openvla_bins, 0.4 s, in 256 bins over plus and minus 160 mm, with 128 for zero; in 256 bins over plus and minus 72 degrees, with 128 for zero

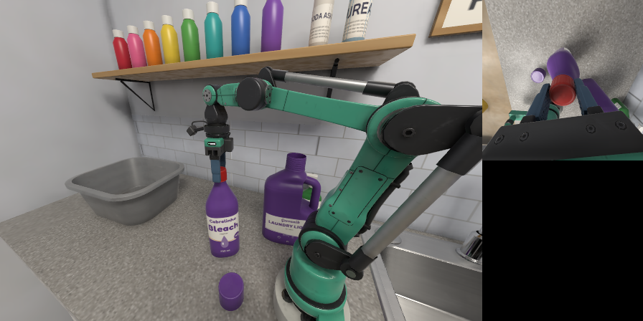R -54 32 400, 0 94 35, 17 -34 92, 35. Camera 427, 0 -94 -35

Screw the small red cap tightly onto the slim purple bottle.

70 120 150 128 99 117 4
